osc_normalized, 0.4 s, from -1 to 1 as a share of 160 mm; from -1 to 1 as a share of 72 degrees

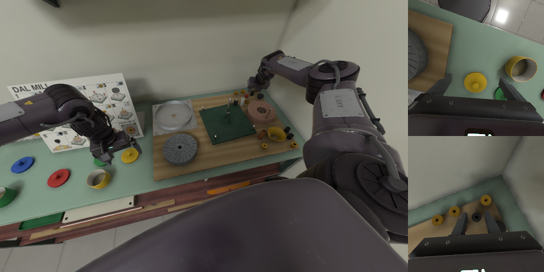R 649 -623 908, 43 -26 -87, -50 -87 1, 39. L 489 152 940, 0 0 -100, 0 100 0, 110. Base. Head -25 54. Camera 123 -33 1440, 52 -25 -82, -43 -90 0

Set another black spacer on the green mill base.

[-0.004, -0.002, -0.029, 0.000, 0.000, 0.000, 0.29, 0.000, 0.000, 0.000, 0.000, 0.000, 0.000, -1.00, 0.000, 0.000, 0.000, 0.000, 0.000]
